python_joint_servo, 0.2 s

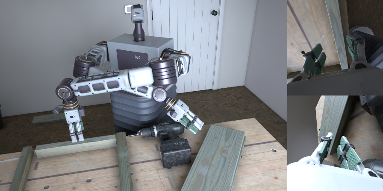R joints 98 -18 -105 93 -117 22 -49, 262 445 83, -6 82 -58, 4 -57 -82, 25. L joints 108 17 -106 83 109 -82 16, 588 -4 112, -1 0 -100, -72 -69 1, 72. Torso joints 409. Camera 1190 762 798, -73 -48 -49, -52 85 -6
right.servo_j([1.714, -0.318, -1.827, 1.617, -2.040, 0.385, -0.858])
right.gripper.move(0.025)
left.servo_j([1.882, 0.301, -1.853, 1.451, 1.896, -1.433, 0.275])
left.gripper.move(0.072)
torso.move(0.409)

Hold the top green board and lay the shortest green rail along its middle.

right.servo_j([1.713, -0.321, -1.828, 1.614, -2.039, 0.386, -0.859])
left.servo_j([1.855, 0.247, -1.841, 1.413, 1.874, -1.421, 0.236])
